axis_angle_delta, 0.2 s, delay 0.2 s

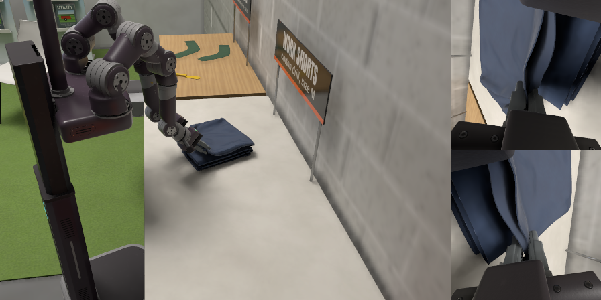R 459 -71 892, 74 0 -67, 67 -1 74, 13. L 458 67 891, 74 0 -67, -67 0 -74, 7. Base. Camera -233 -1406 1857, 43 72 -54, 87 -50 2

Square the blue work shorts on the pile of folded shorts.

right position: -0.1 0.0 -0.1; rotation: 0.09 0.88 -0.47 0.1; gripper: 0.7
left position: 0.0 0.0 -0.1; rotation: -0.31 -0.18 -0.93 0.1; gripper: 0.5
base: 0.0 0.0 0.0
